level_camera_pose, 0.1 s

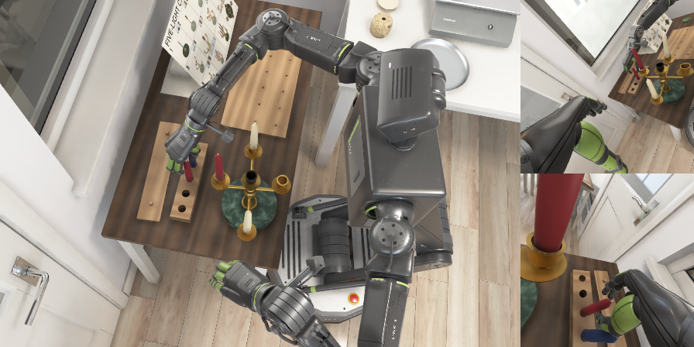R -151 1311 611, -1 100 0, -70 0 -71, 36, tips 15 22 124, 23 72 125, 6 72 125, -10 40 66, -21 39 60. L 22 1049 208, 0 100 0, 76 0 -65, 96, tips 15 12 123, 21 -106 124, 4 -106 125, -13 -107 122, -28 -104 102. Base. Camera 1448, 4 91 41, 100 -5 0
R462828403499600500430500429036t500500500i500500500m500500500r500500500l500500500 L506762302500600500576500435096t500500500i500500500m500500500r500500500l500500500 B500500500

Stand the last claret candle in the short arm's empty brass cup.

R462830403499600500430499429036r500500499
